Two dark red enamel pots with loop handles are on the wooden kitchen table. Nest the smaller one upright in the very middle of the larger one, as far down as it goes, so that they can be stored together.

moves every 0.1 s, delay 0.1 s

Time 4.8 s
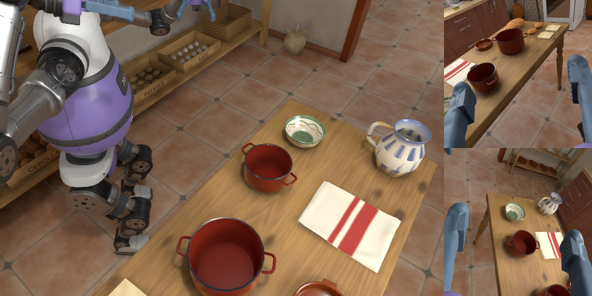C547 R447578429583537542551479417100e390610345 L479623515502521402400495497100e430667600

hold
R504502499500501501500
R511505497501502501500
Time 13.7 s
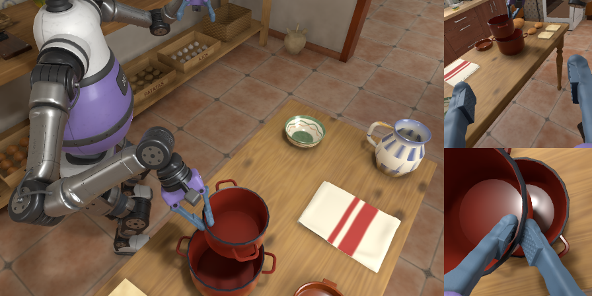C547 R493662340544584469412533465003e398652348 L479623515502521402400495497100e430667600

R488505482
R494503491
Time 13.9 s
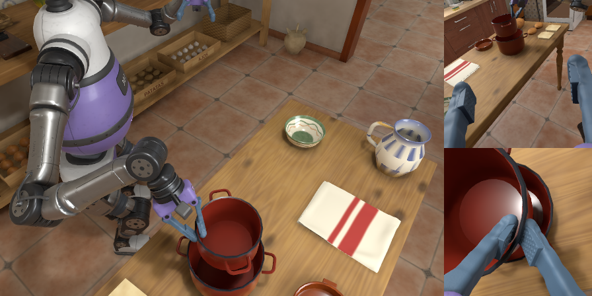C547 R488664333543585469412533466003e395657350 L479623515502521402400495497100e430667600

hold
R499498500
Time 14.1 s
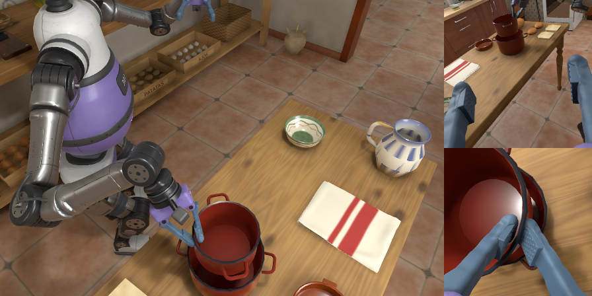C547 R487665332543585468412532466003e394658350 L479623515502521402400495497100e430667600

hold
hold
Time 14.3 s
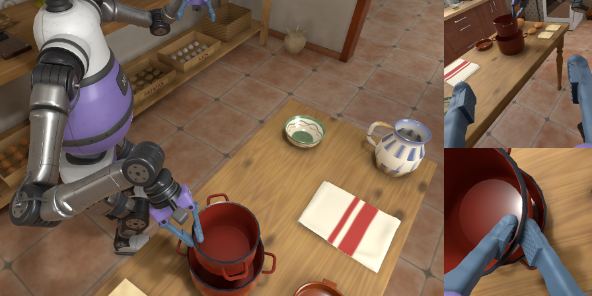C547 R487665331543585468412532466003e394658350 L479623515502521402400495497100e430667600

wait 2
R500498501
hold
R500498501499500498500
hold
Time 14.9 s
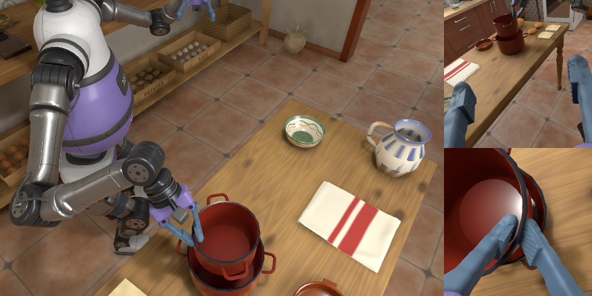C547 R487665332543584468412532466003e394658350 L479623515502521402400495497100e430667600

R500499501500500499500
R500500500
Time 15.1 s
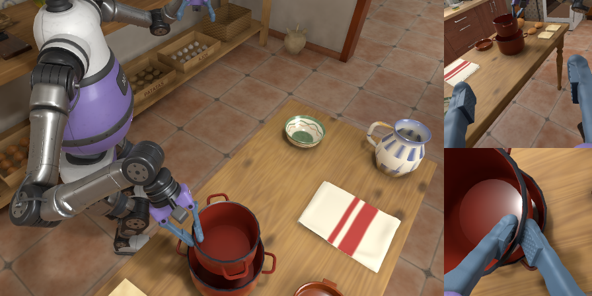C547 R487665332544584467412532465003e394659350 L479623515502521402400495497100e430667600

R500506500
R499514501
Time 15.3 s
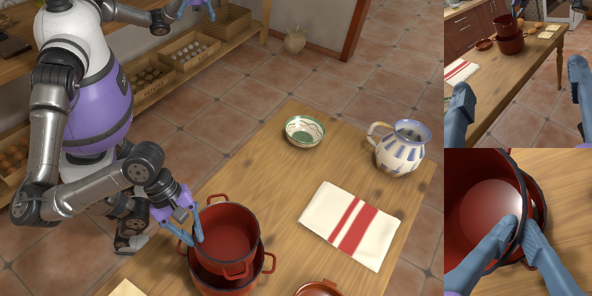C547 R487665332544584468412532466003e394659350 L479623515502521402400495497100e430667600

R499522501
R500527500500500500500
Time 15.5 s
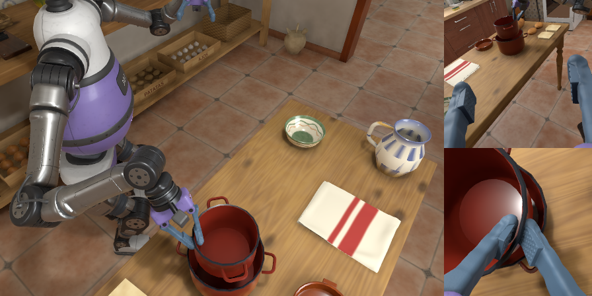C547 R487669332544584468412532466003e393661351 L479623515502521402400495497100e430667600

R500530500
R499528501
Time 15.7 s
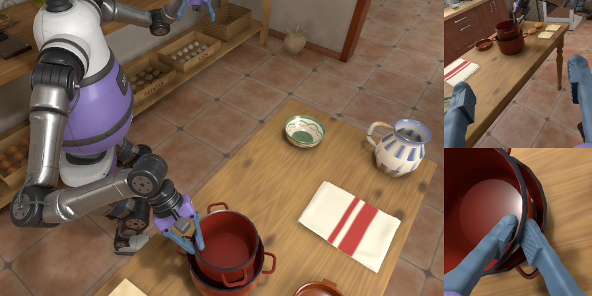C547 R487676332543584467412531466003e391663352 L479623515502521402400495497100e430667600

R499522501
R500516501
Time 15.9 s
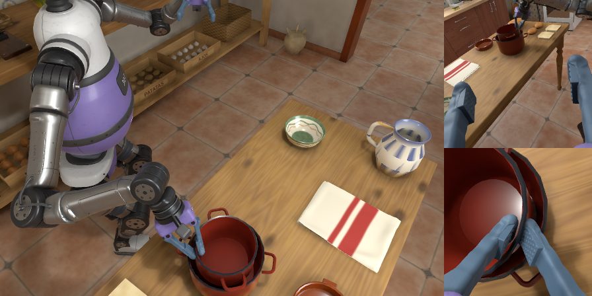C547 R487682332543584467412531466003e390666354 L479623515502521402400495497100e430667600

R500510500
R500506500
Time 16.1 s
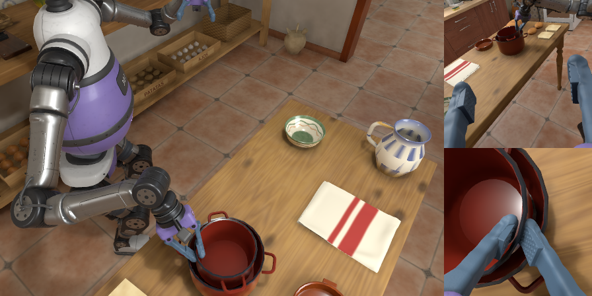C547 R487686332543584467412531466003e389668355 L479623515502521402400495497100e430667600

R500502501
R500500501
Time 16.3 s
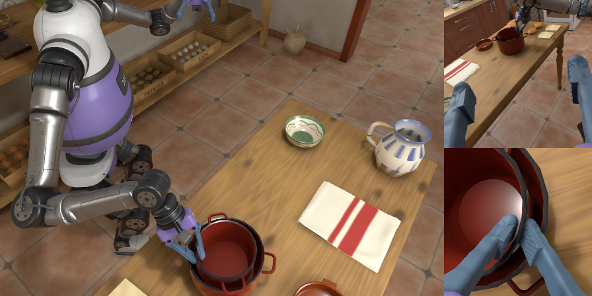C547 R487687332543584468412532466003e388668355 L479623515502521402400495497100e430667600

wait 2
R500500500500500500510
R500500500500500500507
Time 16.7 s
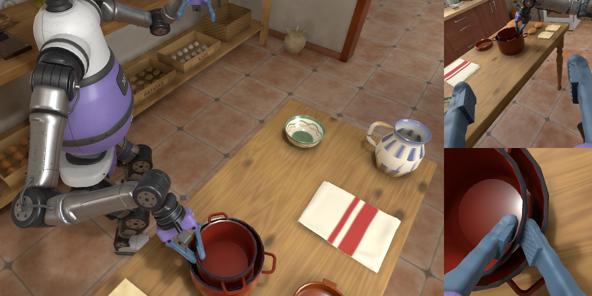C547 R487687332543584468412532466003e388669355 L479623515502521402400495497100e430667600

hold
hold
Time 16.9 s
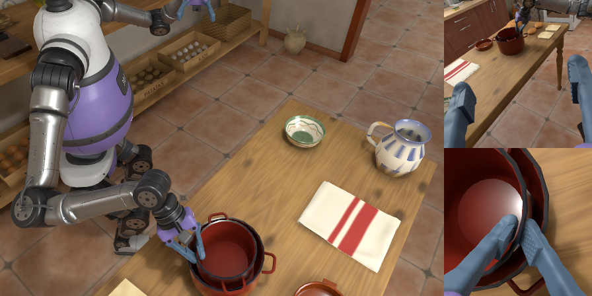C547 R487687332542585468411531466003e389668355 L479623515502521402400495497100e430667600

R498499500
R498493500
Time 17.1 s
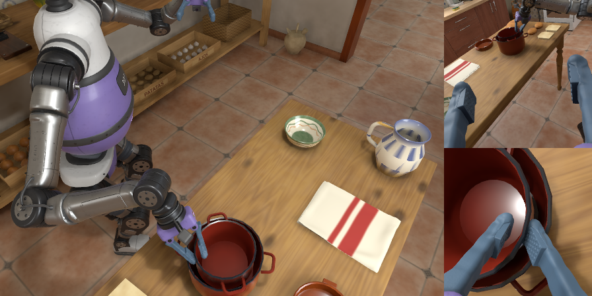C547 R487687332543584467412532466013e389668355 L479623515502521402400495497100e430667600

R498484500
R499472500
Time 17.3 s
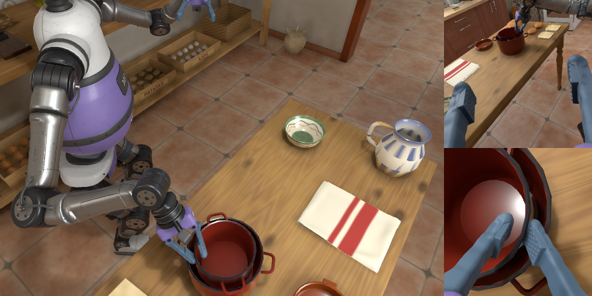C547 R487686332543584468412532466013e389668355 L479623515502521402400495497100e430667600

R498464502500500500540
R493461507500500500540
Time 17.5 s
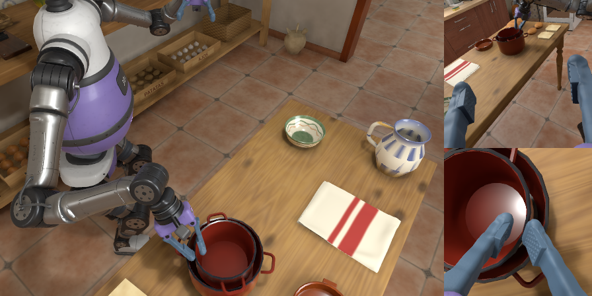C547 R487680332543584468412532466013e390666354 L479623515502521402400495497100e430667600

R488462512500500500540
R483467516500500500540
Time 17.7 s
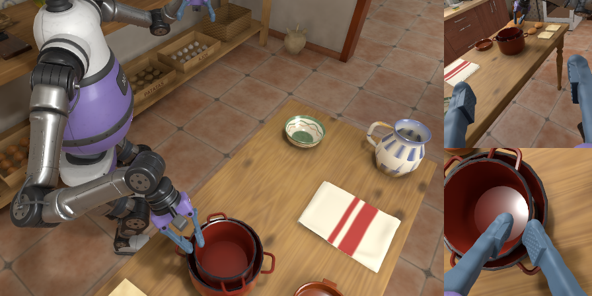C547 R486673333543584468412532466013e391663352 L479623515502521402400495497100e430667600

R482475518500500501540
R485484515500500501540e498496498
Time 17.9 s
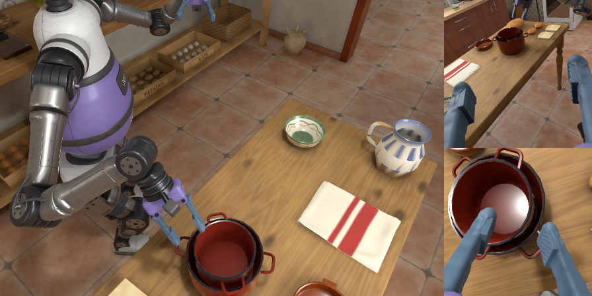C547 R483665336543584467412532466048e392662352 L479623515502521402400495497100e430667600

R491491510500500500540e495494497
R496496504501500500528
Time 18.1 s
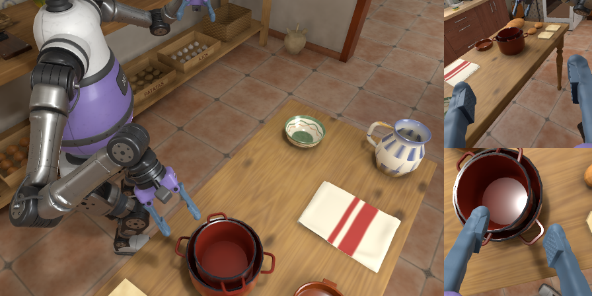C547 R478659340543584467412532466072e391662352 L479623515502521402400495497100e430667600

hold
hold
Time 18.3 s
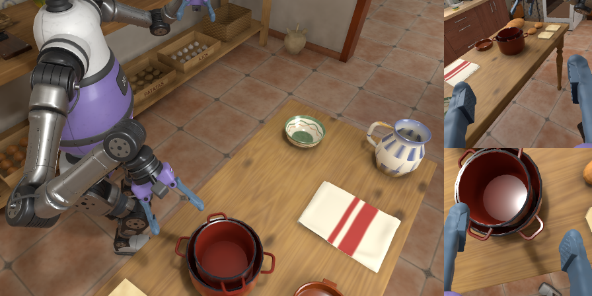C547 R477658341543584468412532466100e390661351 L479623515502521402400495497100e430667600

hold
hold
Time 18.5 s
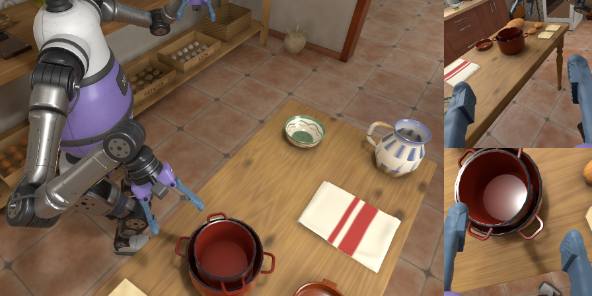C547 R477658341543584468412532466100e390661351 L479623515502521402400495497100e430667600

hold
hold
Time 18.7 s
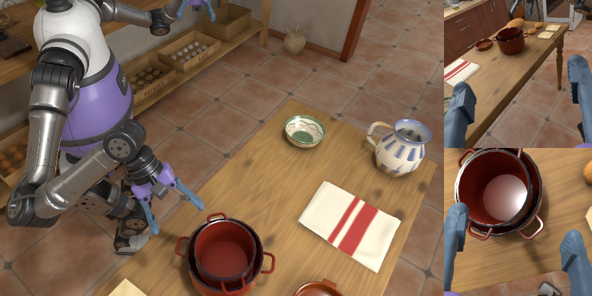C547 R477658341543584468412532466100e390661351 L479623515502521402400495497100e430667600

hold
hold
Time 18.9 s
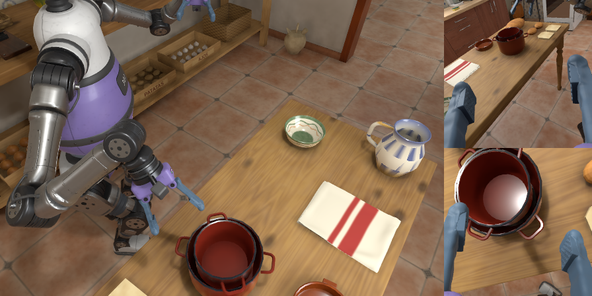C547 R477658341543584468412532466100e390661351 L479623515502521402400495497100e430667600

hold
hold
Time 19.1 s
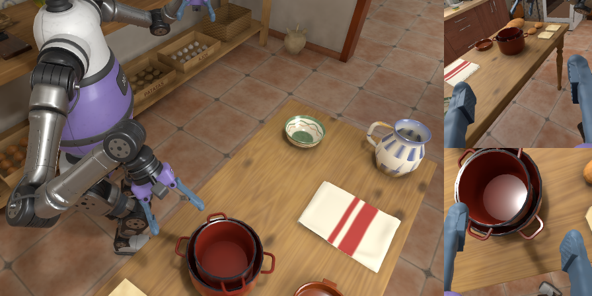C547 R477658341543584468412532466100e390661351 L479623515502521402400495497100e430667600

done
